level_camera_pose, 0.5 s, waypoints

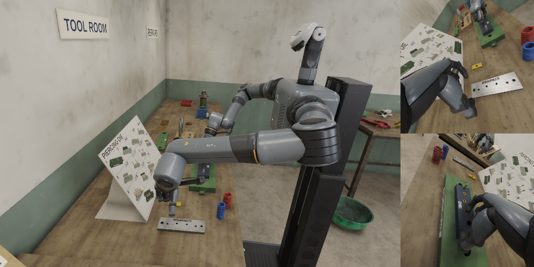R 63 584 1055, 0 100 0, -54 0 -84, 33, tips 17 12 111, 27 79 112, 6 44 75, -13 40 67. L -70 523 623, 1 100 -3, 28 -3 -96, 35, tips 17 -12 112, 27 -82 113, 6 -44 75, -13 -40 67. Base. Camera 633, 2 38 92, 100 -6 0
R516646514500600500446500416033t500500500i500500500m500500500r500500500 L483631406501600497528497404035t500500500i500500500m500500500r500500500 B500500500

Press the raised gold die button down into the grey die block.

R516651514502600502446503416040t500500501i501514504m500501499 L482631406501600497528497404035t500501501
